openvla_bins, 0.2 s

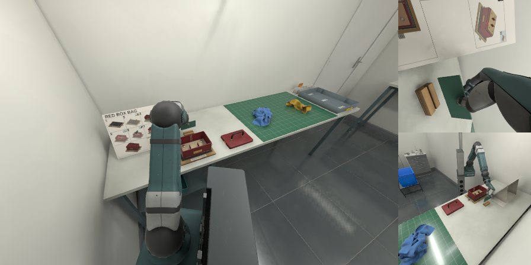R -87 -70 1001, 41 36 84, -55 -64 54, 0, tips 16 40 123, 24 53 126, 6 51 125. Base. Head -83 41. Camera 723, 0 -75 -66

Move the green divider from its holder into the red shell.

128 107 110 128 128 128 0 128 128 128 128 128 128 128 128 128 128 128 128 128 128
